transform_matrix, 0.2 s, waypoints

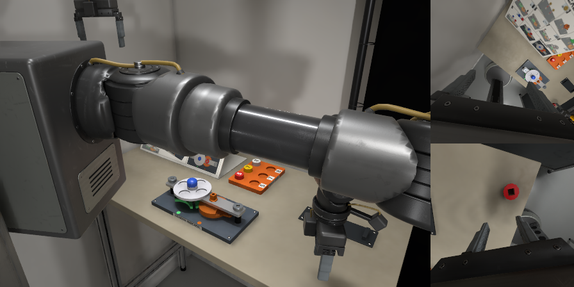R 154 -573 76, 0 1 -100, -100 1 0, 58. L 538 50 471, 0 0 -100, 0 -100 0, 110. Base. Camera -363 -446 586, 89 16 -42, 17 -99 -2
right matrix: -0.012 -1.000 -0.002 0.154 -1.000 0.012 0.011 -0.573 -0.011 0.003 -1.000 0.076; gripper: 0.058
left matrix: 1.000 0.000 0.000 0.538 0.000 -1.000 0.000 0.050 0.000 0.000 -1.000 0.471; gripper: 0.110
base: 0.000 0.000 0.000

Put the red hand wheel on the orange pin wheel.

right matrix: -0.020 -1.000 -0.004 0.126 -1.000 0.020 0.001 -0.613 -0.001 0.004 -1.000 0.063
left matrix: 1.000 0.000 0.000 0.539 0.000 -1.000 0.000 0.050 0.000 0.000 -1.000 0.470
